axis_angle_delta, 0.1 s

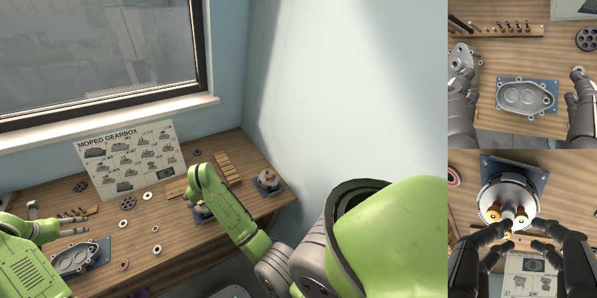R 480 -75 108, 30 8 -95, -25 97 0, 24, tips 18 -20 147, 18 20 147, -18 20 146, -18 -20 146. L 511 393 165, 40 14 -91, 3 -99 -15, 126, tips 18 74 147, 18 -74 147, -18 -74 147, -18 74 147. Base. Camera 106 -32 773, 64 -28 -72, -41 -91 0

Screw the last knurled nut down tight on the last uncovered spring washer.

right position: -0.2 0.4 -0.4; rotation: 0.00 0.00 1.00 18.6; thumb: 0.0 0.0 0.0; index: 0.0 0.0 0.0; middle: 0.0 -0.1 0.0; ring: 0.0 0.1 0.0
left rotation: 0.08 0.99 0.10 0.1
base: 0.0 0.0 0.0
